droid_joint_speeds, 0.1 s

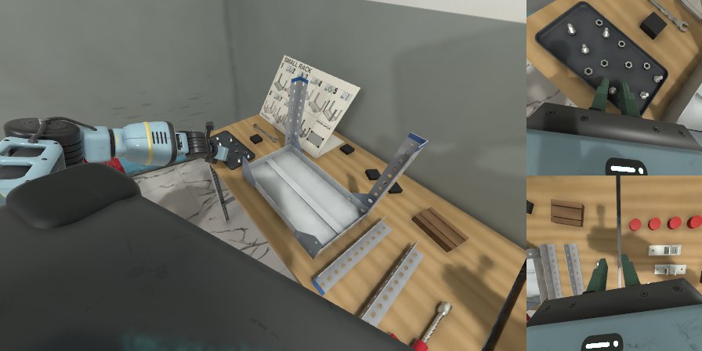R joints 111 85 -88 127 77 -85 -123, 407 -420 237, 32 -10 -94, -26 -96 1, 26. L joints 83 65 -96 89 39 -33 -118, 581 458 28, 66 7 -75, 11 -99 1, 21. Torso joints 478. Base. Head 28 49. Camera 131 37 577, 58 31 -75, 47 -88 0

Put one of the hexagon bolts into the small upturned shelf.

[0.00, 0.00, 0.00, 0.00, 0.00, 0.00, 0.00, 0.77, -0.02, 0.02, 0.01, 0.04, -0.04, -0.01, 0.04, 1.00, 0.000, 0.000, 0.000, 0.00, 0.00, 0.00]
